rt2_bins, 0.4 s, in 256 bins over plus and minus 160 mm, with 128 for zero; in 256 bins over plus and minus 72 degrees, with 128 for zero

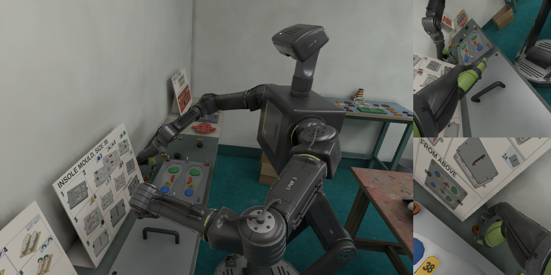R 568 -194 32, -1 -1 -100, 100 -3 -1, 28, tips 15 25 124, 24 68 125, 6 68 125, -10 40 66, -21 39 59. L 464 183 82, 0 -1 -100, 21 98 -1, 0, tips 65 -95 79, 23 -80 105, 5 -84 111, -13 -78 106, -31 -68 91. Base. Camera 417 799 699, -10 -89 -44, -99 9 5

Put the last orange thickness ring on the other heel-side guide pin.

0 129 128 115 128 128 128 216 128 130 128 128 125 128 128 124 128 128 128 128 128 128 128 128 128 128 128 128 128 255 128 128 128 128 128 128 128 128 128 128 128 128 128 128 128 128 128 128
